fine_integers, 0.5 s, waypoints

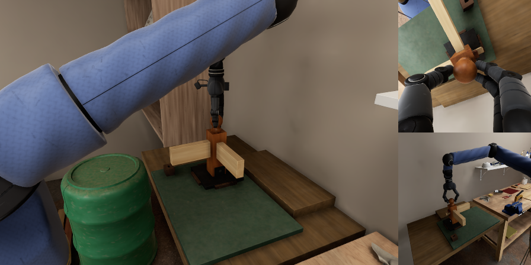R 815 25 263, -1 -1 -100, 78 63 -1, 45, tips 0 -35 177, 15 32 178, -15 32 178. Base. Camera 104 -658 606, 62 69 -38, 74 -68 -2
81459,2530,26345,-13538,-28320,188,4460,0,-3490,17683,1517,3191,17822,-1517,3250,17812,0,0,0

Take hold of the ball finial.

81384,2582,26368,-17146,-26298,163,5717,0,-4085,17695,1517,3945,17834,-1517,3958,17836,0,-2,-2
